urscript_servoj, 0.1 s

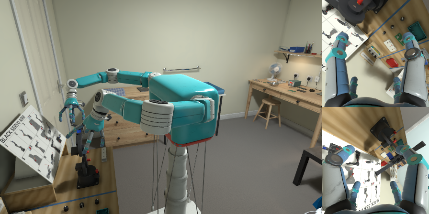R joints 80 59 -78 66 130 -67 -72, 587 -251 1102, 10 60 -79, 2 80 60, 105, tips 0 -60 123, 59 0 123, 0 58 123, -60 0 123. L joints 96 53 -79 107 -102 70 -107, 524 122 1153, 47 -14 -87, -88 5 -48, 126, tips 0 73 123, 73 0 123, 0 -72 124, -73 0 123. Torso joints 540. Base. Camera 504 897 1595, -37 -85 -38, -92 39 0
servoj([1.4012, 1.0293, -1.3556, 1.1589, 2.2776, -1.1677, -1.2620]) # right
rq_move(43) # right
set_thumb([0.000, -0.060, 0.123]) # right
set_index([0.059, 0.000, 0.123]) # right
set_middle([0.000, 0.058, 0.123]) # right
set_ring([-0.060, 0.000, 0.123]) # right
servoj([1.6721, 0.9210, -1.3860, 1.8615, -1.7841, 1.2248, -1.8638]) # left
rq_move(0) # left
set_thumb([0.000, 0.073, 0.123]) # left
set_index([0.073, 0.000, 0.123]) # left
set_middle([0.000, -0.072, 0.124]) # left
set_ring([-0.073, 0.000, 0.123]) # left
set_torso([0.540])
set_base([0.000, 0.000, 0.0000])

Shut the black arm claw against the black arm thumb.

servoj([1.4077, 1.0431, -1.3302, 1.2217, 2.3030, -1.1570, -1.1929]) # right
rq_move(42) # right
set_index([0.060, 0.000, 0.123]) # right
set_middle([0.000, 0.059, 0.123]) # right
set_index([0.072, 0.000, 0.124]) # left
set_middle([0.000, -0.072, 0.123]) # left
